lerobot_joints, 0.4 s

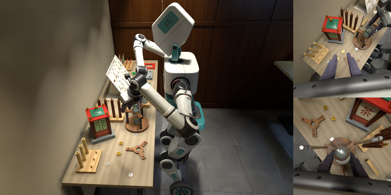R joints 116 6 -107 114 -84 60 62, 345 72 190, 18 18 -97, 70 -71 0, 51. L joints 104 93 -66 118 -63 94 -13, 361 350 369, 35 -36 -87, -72 -69 0, 34. Torso joints 339. Base. Camera 172 1256 1060, 6 -83 -56, -100 -6 -3
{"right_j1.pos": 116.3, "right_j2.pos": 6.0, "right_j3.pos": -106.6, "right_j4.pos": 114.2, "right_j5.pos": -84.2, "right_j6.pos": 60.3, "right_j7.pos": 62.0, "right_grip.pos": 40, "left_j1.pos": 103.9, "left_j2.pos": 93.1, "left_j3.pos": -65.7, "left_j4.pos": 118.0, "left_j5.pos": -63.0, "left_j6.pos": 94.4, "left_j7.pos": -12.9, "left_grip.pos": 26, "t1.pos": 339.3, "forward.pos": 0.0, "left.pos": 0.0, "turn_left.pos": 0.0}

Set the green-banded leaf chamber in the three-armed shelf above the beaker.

{"right_j1.pos": 118.3, "right_j2.pos": 7.8, "right_j3.pos": -104.0, "right_j4.pos": 115.3, "right_j5.pos": -81.3, "right_j6.pos": 62.3, "right_j7.pos": 61.0, "right_grip.pos": 48, "left_j1.pos": 102.0, "left_j2.pos": 83.0, "left_j3.pos": -66.5, "left_j4.pos": 106.5, "left_j5.pos": -65.4, "left_j6.pos": 100.7, "left_j7.pos": -23.5, "left_grip.pos": 24, "t1.pos": 339.4, "forward.pos": -0.1, "left.pos": 0.0, "turn_left.pos": 0.0}
